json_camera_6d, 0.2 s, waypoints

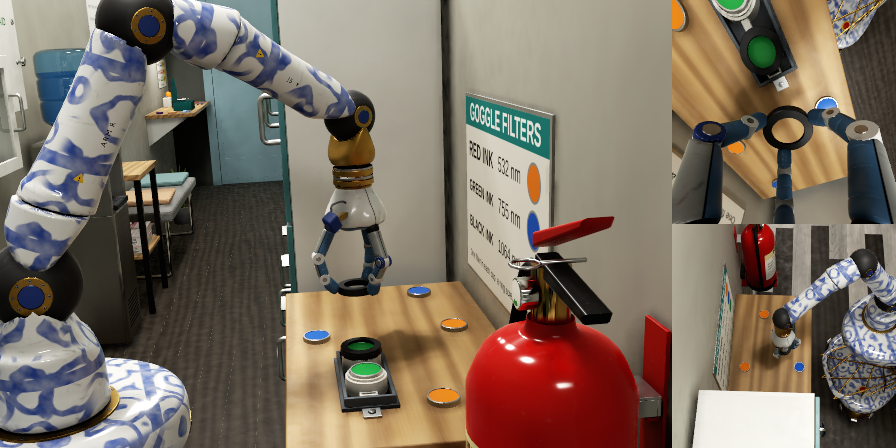R 36 88 1131, 6 97 24, -61 -15 78, 51, tips 0 -30 146, 33 19 146, -28 17 146. Camera 461, -5 -97 -24
{"arm": {"position": [0.036, 0.088, 1.131], "rotation": [-0.791, 0.194, -0.580, -0.608, -0.148, 0.780], "gripper": 0.051, "thumb": [0.000, -0.030, 0.146], "index": [0.033, 0.019, 0.146], "middle": [-0.028, 0.017, 0.146]}}

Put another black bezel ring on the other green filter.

{"arm": {"position": [0.036, 0.101, 1.079], "rotation": [-0.506, 0.226, -0.832, -0.860, -0.066, 0.505], "gripper": 0.037, "thumb": [0.000, -0.019, 0.142], "index": [0.017, 0.010, 0.142], "middle": [-0.013, 0.008, 0.141]}}
